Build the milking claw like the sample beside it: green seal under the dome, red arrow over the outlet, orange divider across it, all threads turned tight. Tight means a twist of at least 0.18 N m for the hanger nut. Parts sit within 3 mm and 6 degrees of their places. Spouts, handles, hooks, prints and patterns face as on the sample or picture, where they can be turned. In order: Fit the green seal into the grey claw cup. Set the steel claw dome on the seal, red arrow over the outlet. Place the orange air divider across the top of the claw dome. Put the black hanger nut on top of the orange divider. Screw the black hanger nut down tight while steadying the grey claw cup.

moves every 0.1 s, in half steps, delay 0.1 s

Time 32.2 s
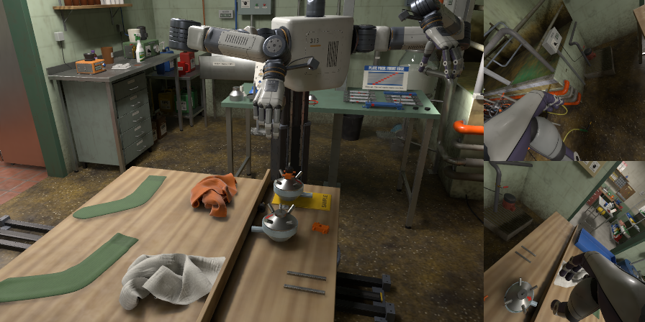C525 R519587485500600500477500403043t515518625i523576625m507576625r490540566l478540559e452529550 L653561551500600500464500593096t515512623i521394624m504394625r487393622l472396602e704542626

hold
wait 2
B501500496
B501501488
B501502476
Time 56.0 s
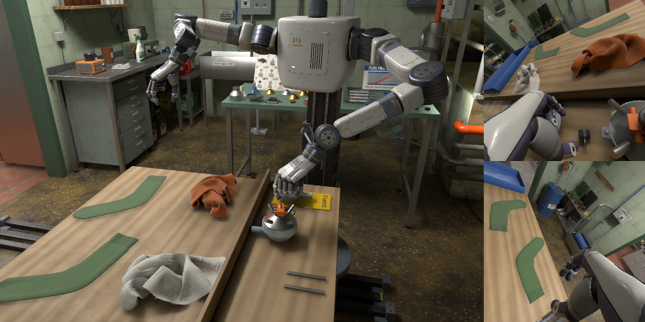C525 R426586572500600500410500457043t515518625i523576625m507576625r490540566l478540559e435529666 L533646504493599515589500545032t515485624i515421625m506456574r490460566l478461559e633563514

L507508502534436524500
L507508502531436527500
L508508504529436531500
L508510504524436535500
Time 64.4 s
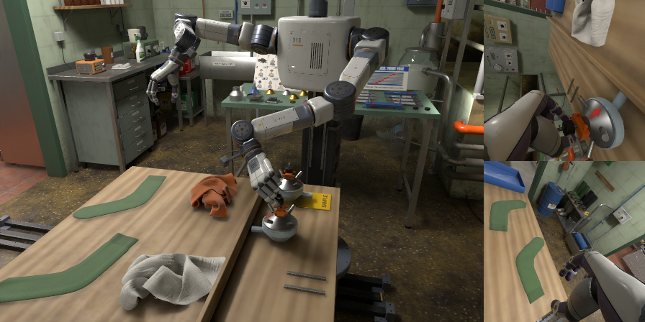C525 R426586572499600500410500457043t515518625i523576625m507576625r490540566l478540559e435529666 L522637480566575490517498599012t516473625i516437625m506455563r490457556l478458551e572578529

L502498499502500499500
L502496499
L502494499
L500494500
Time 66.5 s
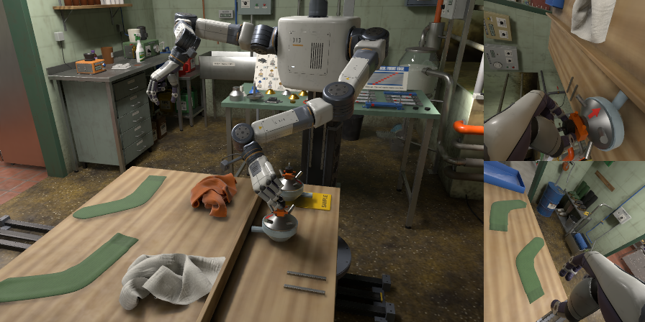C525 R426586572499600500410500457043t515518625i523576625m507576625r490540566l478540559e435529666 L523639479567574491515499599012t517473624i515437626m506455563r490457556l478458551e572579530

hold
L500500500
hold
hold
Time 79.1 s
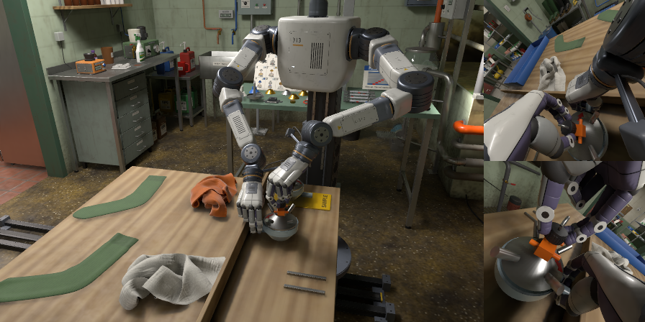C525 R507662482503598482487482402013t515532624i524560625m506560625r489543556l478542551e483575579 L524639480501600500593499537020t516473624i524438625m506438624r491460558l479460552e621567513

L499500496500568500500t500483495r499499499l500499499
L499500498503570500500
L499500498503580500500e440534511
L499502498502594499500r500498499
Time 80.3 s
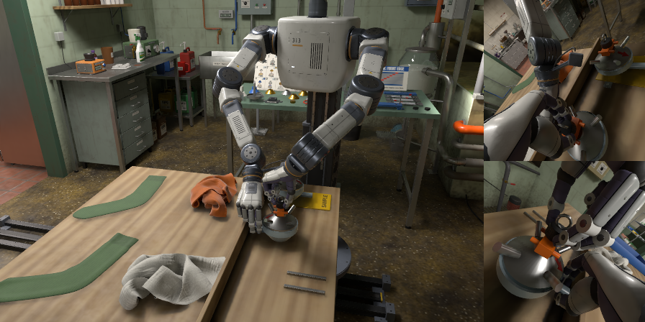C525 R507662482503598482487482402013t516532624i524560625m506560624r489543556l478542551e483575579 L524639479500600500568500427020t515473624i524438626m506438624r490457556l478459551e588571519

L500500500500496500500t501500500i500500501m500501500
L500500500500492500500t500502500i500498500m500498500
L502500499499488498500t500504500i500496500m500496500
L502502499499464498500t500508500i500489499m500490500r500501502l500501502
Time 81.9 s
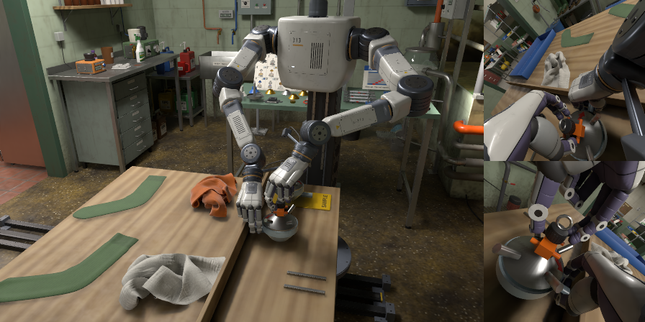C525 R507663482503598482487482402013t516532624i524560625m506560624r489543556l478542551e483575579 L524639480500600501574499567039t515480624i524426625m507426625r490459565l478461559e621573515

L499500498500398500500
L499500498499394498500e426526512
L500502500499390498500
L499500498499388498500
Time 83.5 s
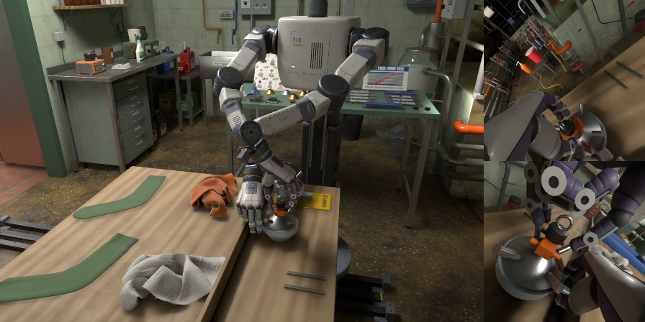C525 R507663482503598482487482402013t515532624i524560625m506560624r489543556l478542551e483575579 L524638479500600500403500525039t515480624i524426625m507426625r490460566l479461559e566573532

Lt500496500i500505500m500505500
Le505496494
Lt500497500i500505500m500505500
L500500500500502500500t500497500i500505500m500505500
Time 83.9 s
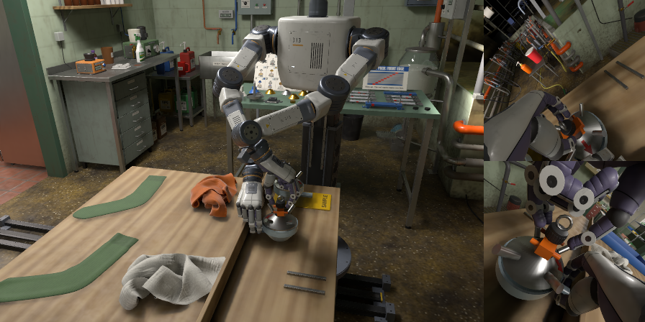C525 R507663482503598482487482402013t515532624i524560625m506560624r489543556l478542551e483575579 L524638479500600500403500525031t515476624i524431625m507430625r490460566l479461559e566573531

Rt501517495i498490497m500494498 L500500500500502500500i500505500m500505500
Lt500497500i500505500m500505500e502492496
L500500500500506500500t500497500i500505500m500505500
L500500500500530500500t500501500i500505500m500499500
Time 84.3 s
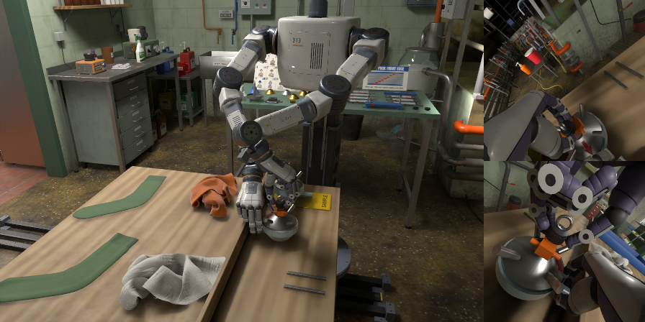C525 R507662482503598482487482402013t515532624i524560625m507560625r489543556l478542551e483575579 L524638479500600500403500526023t515474624i524437625m507436625r490460566l479461559e568572530

L498502501500556500500t500496499i500502499m500502499
L500502500500582500500t500488497i499505498m499506497r500499498l500499498e593508451
L500502500500598500500t500485496i499506497m499508497r500500497l501500497
L500500500500608500500t500487497r500500497l501499497
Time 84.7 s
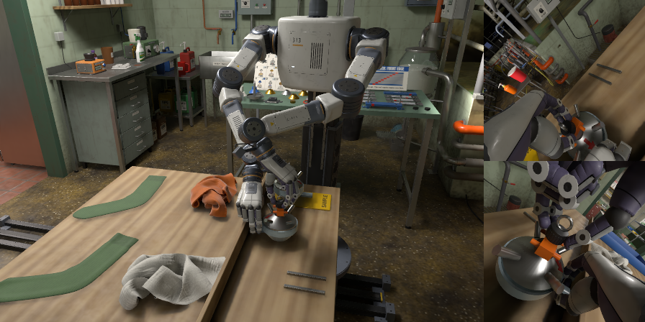C525 R507663482503598482487482402013t515532624i524560625m507560625r489543556l478542551e483575579 L524639479500600500424500565021t516473624i524438625m506437625r490460565l478461558e584574521

L501500502501610502500t500485496i499507498r500500497l501499498
L501500502501612502500t500483495i498508498m500508497r500500497l501499498
L500500500500610500500t500482495r500500497l500500498
L500500500500610500500i498509497r500500497l500500498e593478484
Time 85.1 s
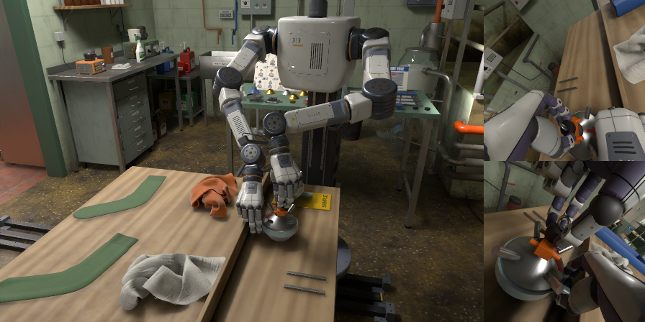C525 R507662482503598482487482402013t515532624i524560625m507560625r489543556l478542551e483575579 L524639480500600500491500600020t516472624i524438625m506437625r490460561l479460555e605572515

L500500500500610500500m500509497l500500498
L502500499501604502500r500499497l500499498e568470490
L502502499501598502500
L500502497501590502500
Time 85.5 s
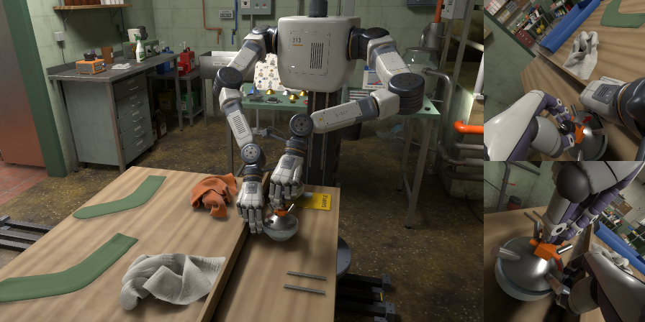C525 R507662482503598482487482402013t515532624i524560625m507560625r489543556l478542551e483575579 L524639480501600500561499579020t516472624i524437625m506436625r491459558l479459552e619566513

L500502497501578502500t499483495i499510497r499499499l500499499
Rt503517494 L502500496501566502500
L501500494500562500500
L501500494500562500500t499483495r500498499
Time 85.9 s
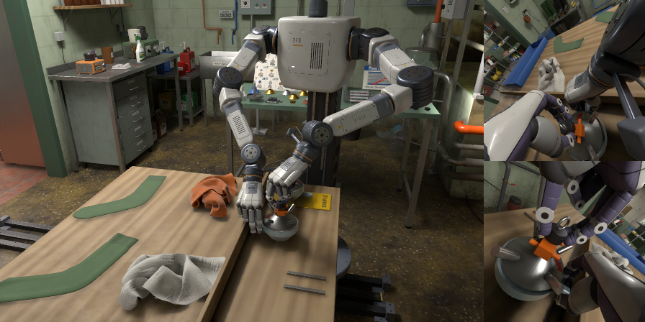C525 R507662482503598482487482402013t516532624i524560625m507560625r489543556l478542551e483575579 L525639480500600500593500536020t516472624i524438625m506436625r490458556l478458551e621564512

L499500496500564500500
L498500497501566502500e471544512
L498500497501574502500e452554517
L499502496502588499500t499486496i498508498m500508497
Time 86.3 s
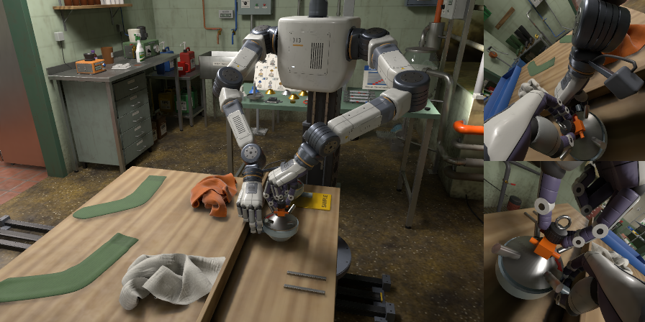C525 R507662482503598482487482402013t516532624i524560625m507560625r489543556l478542551e483575579 L524639480500600499600500492020t515472624i524438625m506436625r490457556l478458551e615571514

L499502498502594499500t499489497i498506498m500507497
L497500500500582500500t499488497i498507498
L497500500500570500500t500485495i499509497m500509496
L500500500500546500500t500482494i499509497
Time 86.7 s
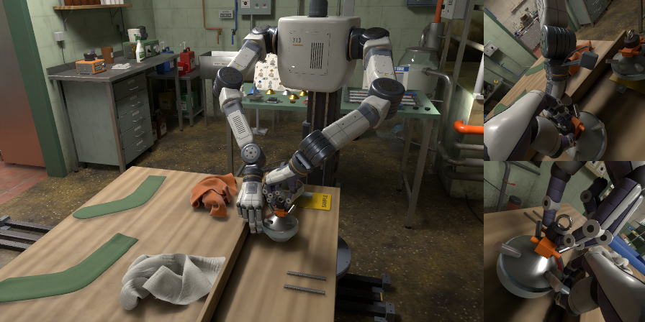C525 R507663482503598482487482402013t516532624i524560626m507560625r489543556l478542551e483575579 L524639479500600500578500437020t515473624i523438625m506437625r490457556l478458551e593572517

hold
Lt500483495i498507497m500508497
Lt500488497i499505498m500506498
hold
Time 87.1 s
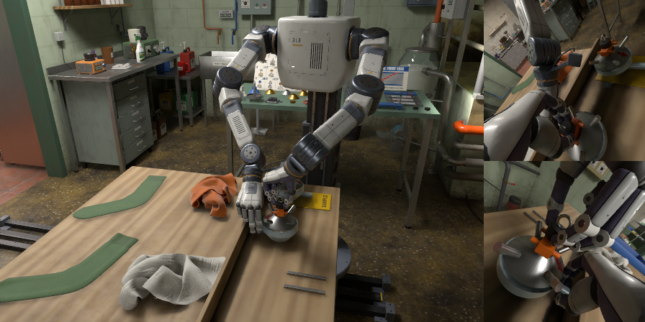C525 R507663482503598482487482402013t516532624i524560626m507560625r489543556l478542551e483575579 L524639480500600500568500427020t515473624i524438625m506437625r490457556l478458551e588571519

Rt501517495i498489496 Lt500493498i499503499m500504498
L500500500500496500500t500499500i500501500m500501500
L500500500500494500500t500501500i500499500m500498500
L500500500500492500500t500503500i500496500m500496500
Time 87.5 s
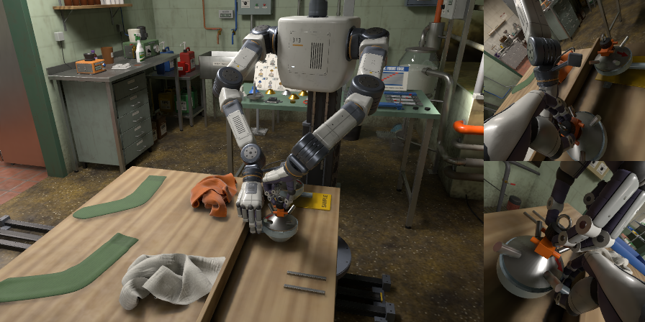C525 R507663482503598482487482402013t516532624i524560625m507560625r489543556l478542551e483575579 L524639480500600500569500428022t515474624i524438625m506436625r490457556l478458551e589571518

L499500498499482498500t500507500i500490500m500491500r500501501l500501501
L499500498500456500500t500508500i500489500m500491500r500501502l500500503
L502500499500432500500t500504500r500502506l500501504
L504500499500416500500i500497500r500501504l501503504
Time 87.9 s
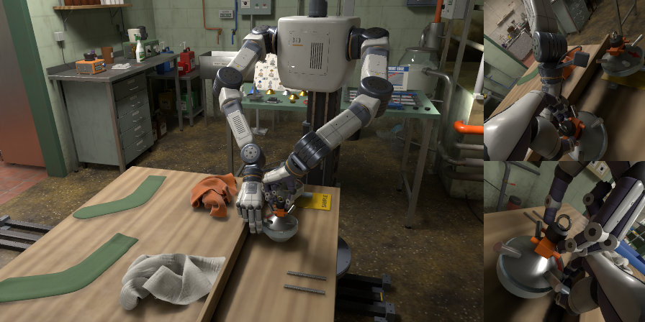C525 R507663482503598482487482402013t516532624i524560625m507560625r489543556l478542551e483575579 L524639479501600500583499444039t515481624i524427625m506427625r490458557l478459553e602574516

L503498500500410500500r500502506l501502505e602498492
L500500503500414503500r500501505
L498500501500420503500
L498500501501424502500l500500502
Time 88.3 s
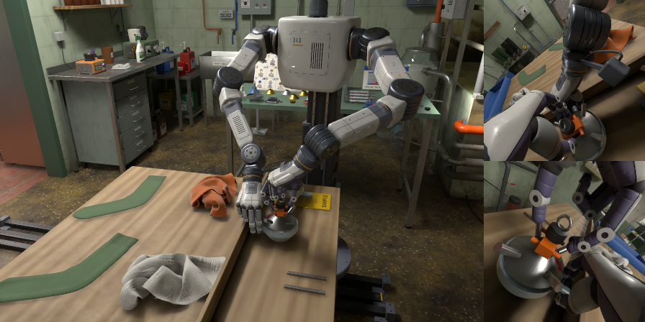C525 R507662482503598482487482402013t516532624i524560625m507560625r489543556l478542551e483575579 L525639479501600500600499501040t515481624i524426625m506425625r490460565l479461558e619572515

L500500500500428500500r500500501
L498500501500430500500
L498500501500428500500
L500500500500418500500
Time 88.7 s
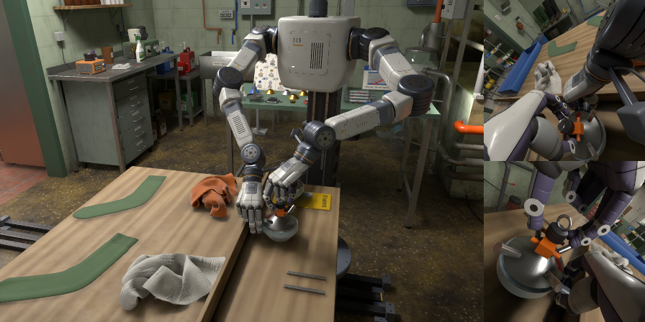C525 R507662482503598482487482402013t516532624i524560625m507560625r489543556l478542551e483575579 L524639480501600500587499549040t515481624i524426625m506425625r490460566l478461560e622571514

L499500498500408500500
L498500497498400501500
L499500498498394501500
L499500498500390500500
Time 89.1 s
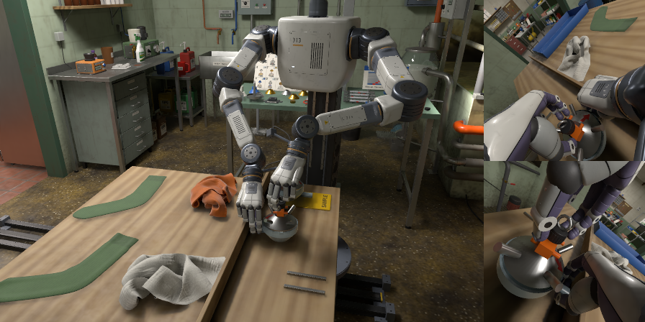C525 R507663482503598482487482402013t516532624i524560625m507560625r489543556l478542551e483575579 L524639480500600500540500592040t515481624i524426625m506425625r490460566l478461560e614578517

L500500500502390499500
L500500500500388497500e394514523
L500502500500390497500
L500500500500390497500
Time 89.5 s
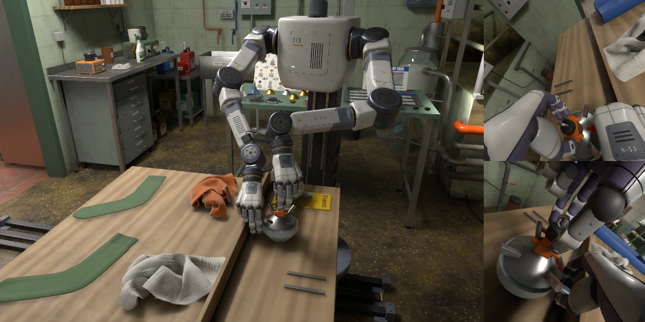C525 R507663482503598482487482402013t516532624i524560625m507560625r489543556l478542551e483575579 L524639479499600500464500593040t515481624i524426625m506425625r490460566l478461560e594582521

L501502502502390499500
L501502502502398499500
L500502503502414499500e398460538
L500500503500436497500
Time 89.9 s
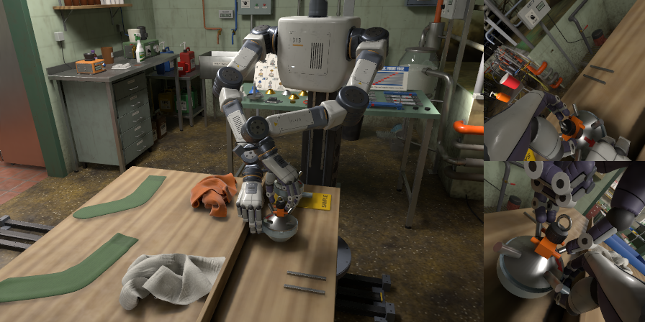C525 R507663482503598482487482402013t516532624i524560625m507560625r489543556l478542551e483575579 L524639479499600500411499545040t515481624i524426625m506425625r490460566l478461560e572578530

L501498502499466498500
hold
hold
hold
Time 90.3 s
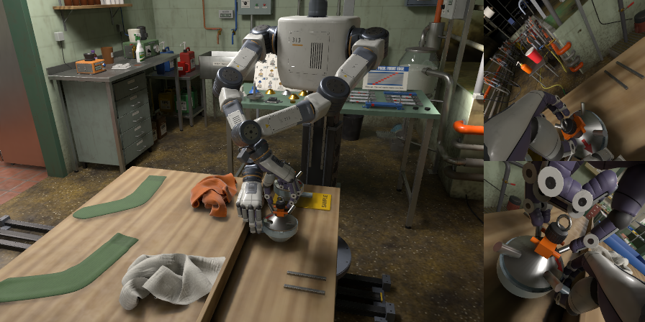C525 R507663482503598482487482402013t516532624i524560625m507560625r489543556l478542551e483575579 L524639480500600500403500525040t515481624i524426625m506425625r490460566l478461560e566575532

L500502497t500497500i500502500m500503500
L499500496t500496500i500504500m500505500e492490496
Rt500517494m500495498 Le495486494
L500498497t500497500i500504500m500505500
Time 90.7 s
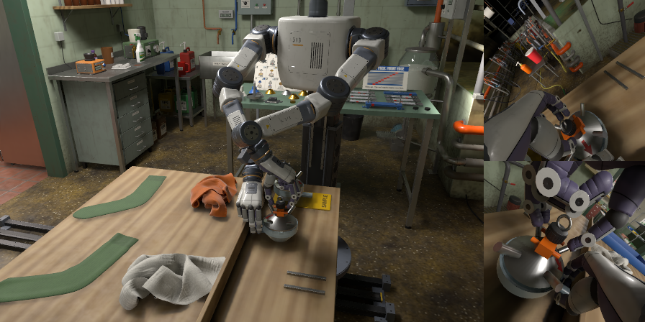C525 R507663482503598482487482402013t516532624i524560625m507560625r489543556l478542551e483575579 L524639479500600500403500525034t515478624i524429625m506429625r490460566l478461560e566573532

Lt500497500i500504500m500505500
Lm500505500
L500500500500502500500t500497500i500504500m500505500
L500500500500506500500t500497500i500504500m500505500
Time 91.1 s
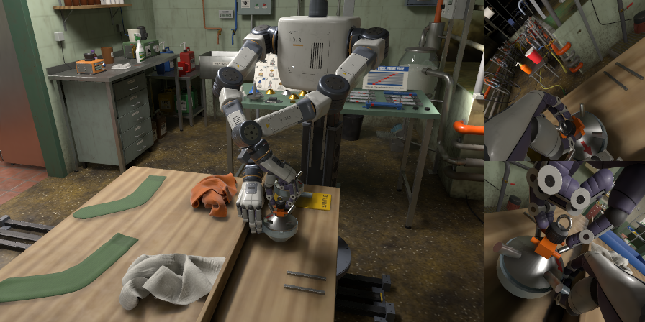C525 R507663482503598482487482402013t516532624i524560625m507560625r489543556l478542551e483575579 L524639479500600500403500525026t515475624i524433625m506435625r490460566l478461560e566573531

L499502498500528500500m500500499
L499502498500554500500t500502500i500504500m500499499e569516462
L500500500500580500500i500501500
L501500502502596499500t500494499m500505499l500500499
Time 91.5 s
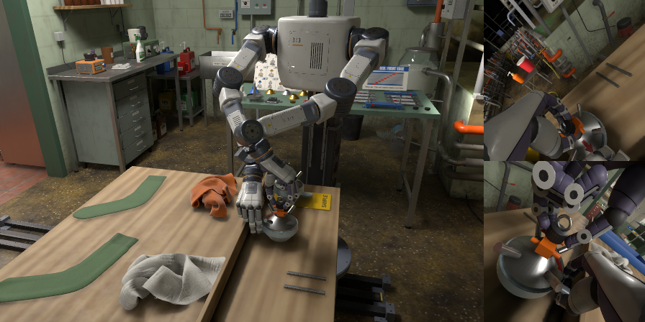C525 R507663482503598482487482402013t516532624i524560625m507560625r489543556l478542551e483575579 L524639479500600499413500549024t515475624i524437625m506434625r490460566l478461560e578576525

L501502502503606500500t501485497i499504498m500508498r500500497l501500497e609498454
L500502500501610502500t502479494i498508497m500511496
L500500500501612502500m500510497r500500497l501499497
L500500500500612500500t500481495r500500497l501500497e602478475
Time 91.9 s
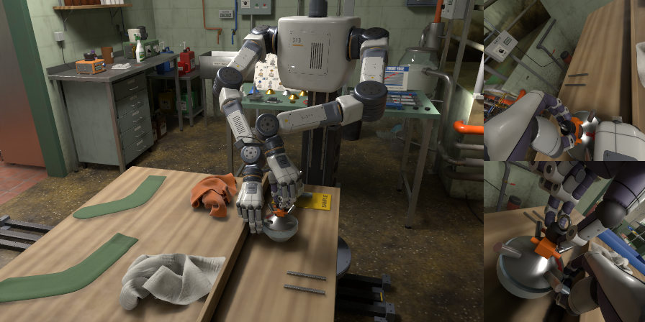C525 R507662482503598482487482402013t516532624i524560625m507560625r489543556l478542551e483575579 L524639479500600500470500595020t517472624i523437624m507437625r490460563l479461557e600575517

L500500500500610500500t499482495i499508498r500500497l501500498
L500500500501610502500r500500497l500500498
L500502500501606502500e570472489
L502502499501598502500t498482495m499510496r500499497l500500498
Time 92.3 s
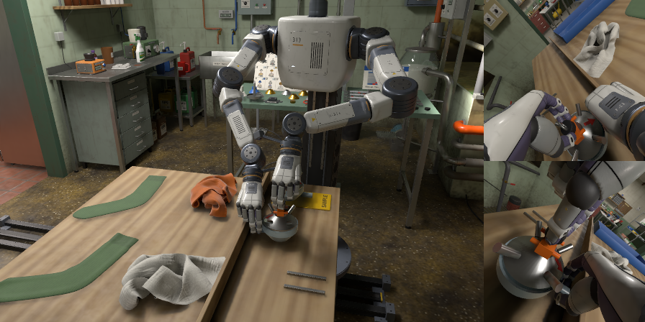C525 R507663482503598482487482402013t516532624i524560625m507560625r489543556l478542551e483575579 L524639479501600500546499589020t517472624i523437625m507437625r490460560l479461554e617570514

L502502499501590502500
L500502497501576502500l500499498
L501502494501566502500r499499498
L499502496501562502500
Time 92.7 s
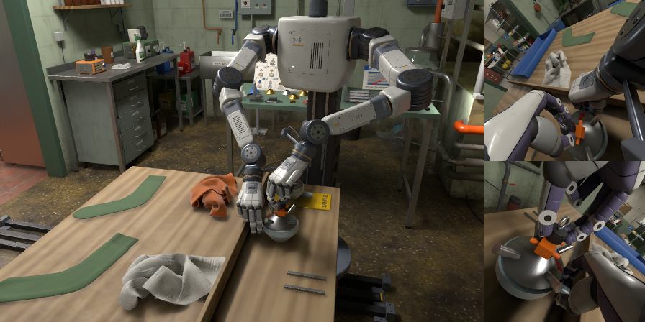C525 R507662482503598482487482402013t516532624i524560625m507560625r489543556l478542551e483575579 L524639480501600500588499548020t516472624i523437625m506437625r491459558l479460552e621565513

L501502494500564500500
L499502496500566500500t498482495r500498499l500499499
L499502496501566502500
L499500496503574500500e447542513
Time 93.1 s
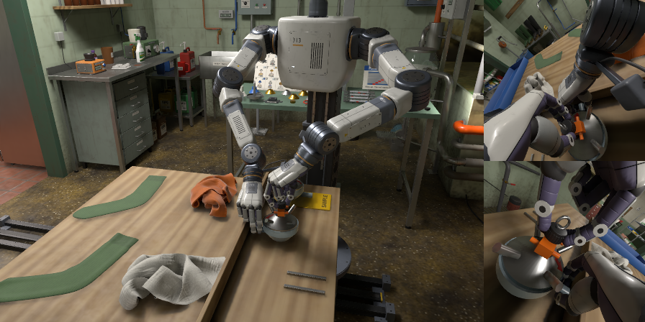C525 R507662482503598482487482402013t516532624i524560625m507560625r489543556l478542551e483575579 L525639479501600499600499504020t516472624i523437625m506437625r490458556l478459551e617569513

L499502496502586499500
L499504498502590499500
L497502500500578500500
L499502498502566499500
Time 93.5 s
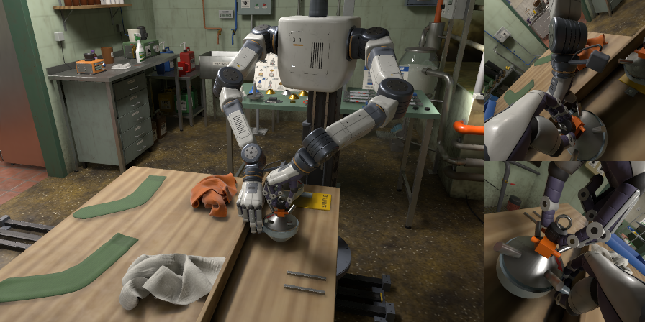C525 R507662482503598482487482402013t516532624i524560625m507560625r489543556l478542551e483575579 L525639479500600499585500448020t516472624i523437625m506437625r490457556l478458551e600573516

L499502498502548499500t498483494
L499502498502524499500
L499502498
hold
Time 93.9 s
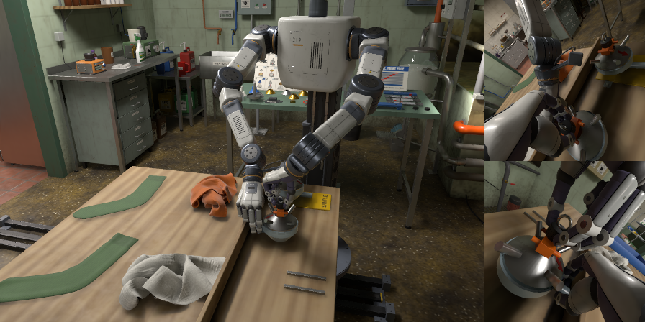C525 R507662482503598482487482402013t516532624i524560625m507560625r489543556l478542551e483575579 L524639479500600500568500427020t515472624i523437625m506437625r490457556l478458551e586570519

Li499507498
Lt499487497i500505499m500508497
L499502498500498500500t500496499i500502500m500503499
L500502500500494500500t500501500i500499500m500499500
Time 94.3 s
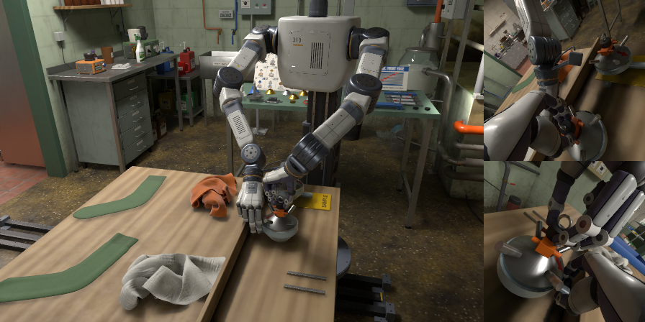C525 R507662482503598482487482402013t516532624i524560625m507560625r489543556l478542551e483575579 L524639479500600500568500427020t515472624i524437625m506436625r490457556l478458551e586570519

L500502500500492500500t500503500i499497500m500497500
Rt501516495m499494498 L502502499500488500500t500505500i499495500m500495500
L499500498500468500500t500508500i500490500m500490500r500502504l500501504
L499500498500444500500t500505500i500490500m500492500r500501504l500501503
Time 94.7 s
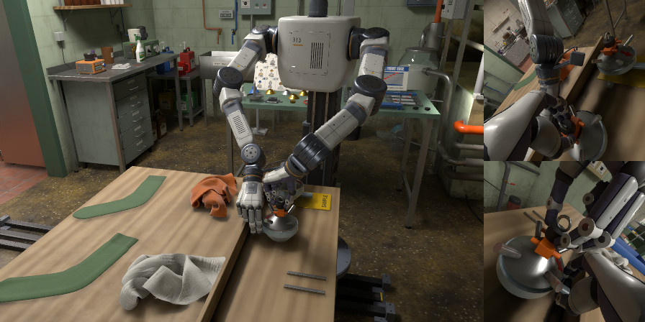C525 R507663482503598482487482402013t516532624i524560625m507560625r489543556l478542551e483575579 L524639479500600500574500432029t515476624i523433625m506432625r490457556l478459551e594572517

L500498500500426500500i500494500m500496500r500502507l501502506e613508484
L501498502500414500500i500499500r500501504l500500503
L500500503500412500500r500500503l500500503
L498500501500418503500r500500502l500500502
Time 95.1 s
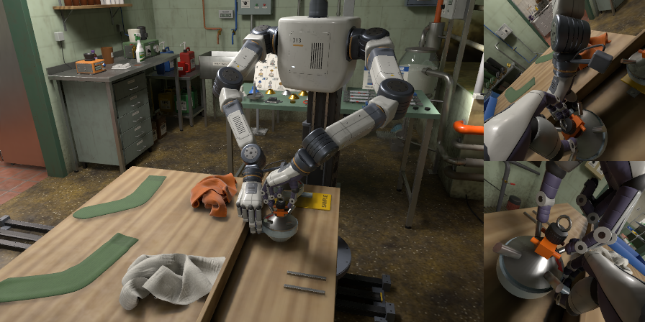C525 R507663482503598482487482402013t516532624i524560625m507560625r489543556l478542551e483575579 L525639479501600500598499479040t515480624i523425625m506426625r490459563l478460557e615573515

L498500501500424503500r500500502
L500498500501430502500r500500502
L498500501501430502500r500500502l501500501
L500500500500430500500
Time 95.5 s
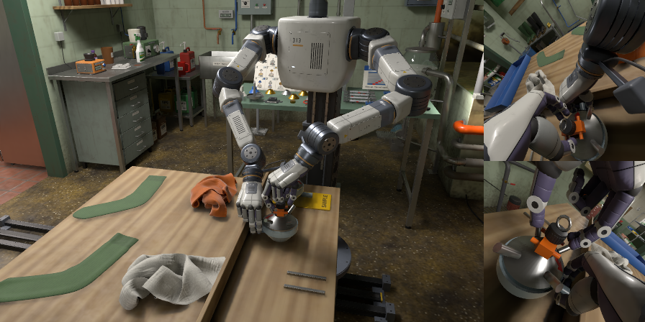C525 R507663482503598482487482402013t516532624i524560625m507560625r489543556l478542551e483575579 L524639479500600500595500531039t515480624i524426625m506426625r490459565l478460558e622569514

L498500501500430500500r500501501
L499500498500420500500l500501501
L499500498500410500500
L499500498500400500500
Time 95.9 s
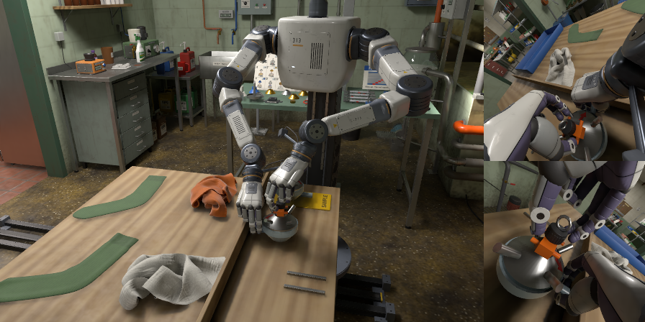C525 R507663482503598482487482402013t516532624i524560625m507560625r489543556l478542551e483575579 L524639479500600501566499575039t515480624i524426625m506426625r490460566l479461560e619573515

L499500498500394500500
L499500498499390498500e413524514
L500500500499390498500
L500500500499390498500
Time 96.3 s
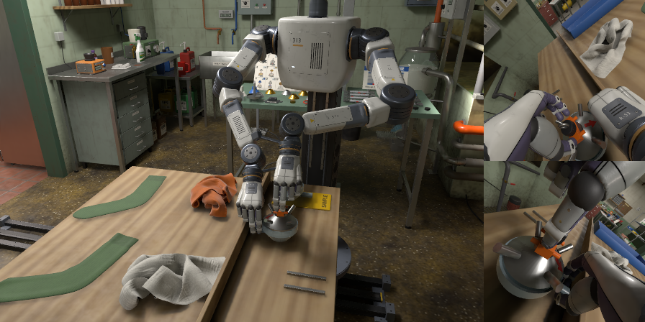C525 R507663482503598482487482402013t516532624i524560625m507560625r489543556l478542551e483575579 L524639479499600500498500600039t515480624i524426625m506426625r490460566l479461560e604578518

L500502500502390499500e388512531
L500502500502390499500
L500500500502390499500
L501502504503404498500
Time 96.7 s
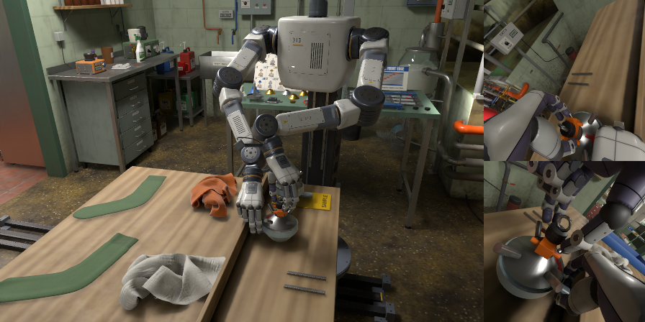C525 R507663482503598482487482402013t516532624i524560625m507560625r489543556l478542551e483575579 L524639478499600499429499570039t515480624i524426625m506426625r490460566l479461560e582580525

L501502504503422498500e402466540
L500500503500440497500
L500498500499468498500
L501500502500490500500
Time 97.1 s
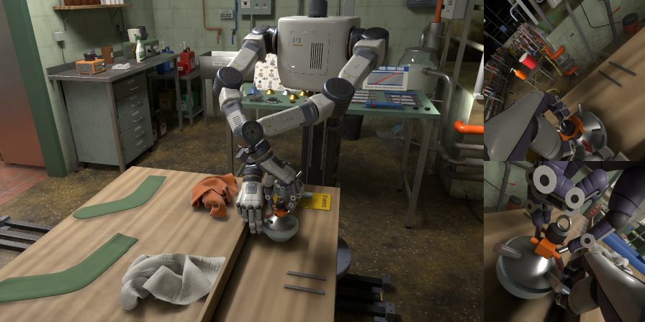C525 R507663482503598482487482402013t516532624i524560625m507560625r489543556l478542551e483575579 L524639479500600500403500526039t515480624i524426625m506426625r490460566l479461560e565574533

hold
L502502499500500500500
hold
hold
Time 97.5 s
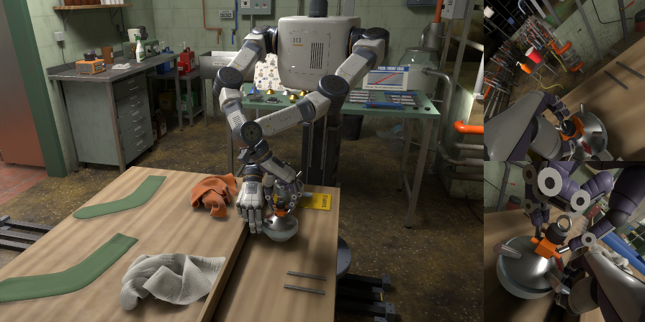C525 R507663482503598482487482402013t516532624i524560625m507560625r489543556l478542551e483575579 L525639479500600500403500524039t515480624i524426625m506426625r490460566l479461560e565574533

L497498500t500497500i500503500m500504500e503492498
L498496501t500496500i500505500m500505500e504492495
L500496500500502500500t500496500i500505500m500505500e505494494
Lt500497500i500505500m500505500e504496495
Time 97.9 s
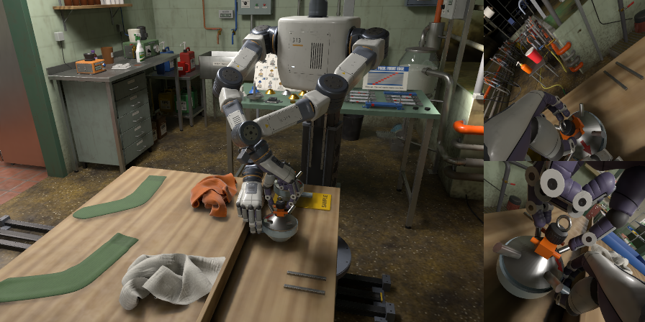C525 R507662482503598482487482402013t516532624i524560625m507560625r489543556l478542551e483575579 L524638479500600500403500525033t515477624i524429625m506430625r490460566l479461560e566573532

Lt500497500i500505500m500505500
Lt500497500i500505500m500505500
Lt500497500i500505500m500503500
L500500500500506500500t500497500i500505500m500500499
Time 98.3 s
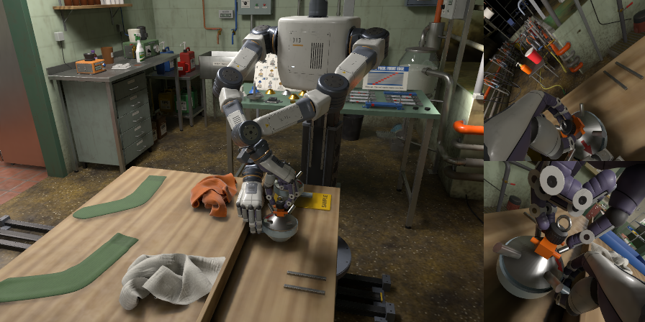C525 R507663482503598482487482402013t516532624i524560625m507560625r489543556l478542551e483575579 L524638479500600500403500525024t515474624i524435625m506435626r490460566l479461560e566572531

L497500500500530500500t500499500i500501500
L500502500500554500500t500494499i499503499m500505498r500500499l500499499e571512458
L500502500500578500500t501489497i499506498m500509498r500500497l501500497
L501502502500596500500t501487497i499508498l501499497
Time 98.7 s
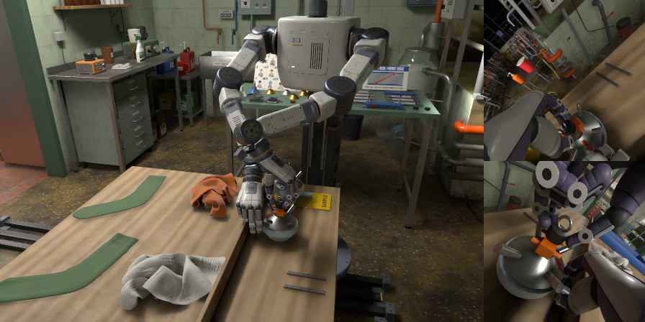C525 R507663482503598482487482402013t515532624i524560625m507560625r489543556l478542551e483575579 L524638479500600500413500549022t516473624i523436626m506435625r490460566l478461559e578574524

L501500502501608502500i499507498m500508498r500500497
L501500502501610502500t499486496r500500497l501500497e610486459
L500502500500610500500t499484496i499507498m500508497r500500497l500500498
L500502500500610500500t499482494i499508497m500509496r500500497l500500498
